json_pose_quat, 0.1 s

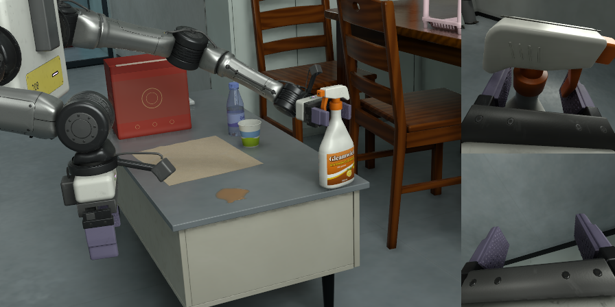R 385 -593 277, 3 0 -100, 24 -97 1, 94. L 740 260 197, 69 -72 -5, -72 -69 0, 69. Base. Camera 703 -1496 714, -13 94 -33, 99 11 -7
{"right": {"position": [0.385, -0.593, 0.277], "rotation": [0.004, 0.993, 0.118, 0.015], "gripper": 0.094}, "left": {"position": [0.740, 0.260, 0.197], "rotation": [0.271, 0.667, -0.284, 0.634], "gripper": 0.069}, "base": [0.000, 0.000, 0.000]}

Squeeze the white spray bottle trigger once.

{"right": {"position": [0.385, -0.592, 0.277]}, "left": {"position": [0.737, 0.258, 0.196], "gripper": 0.074}}
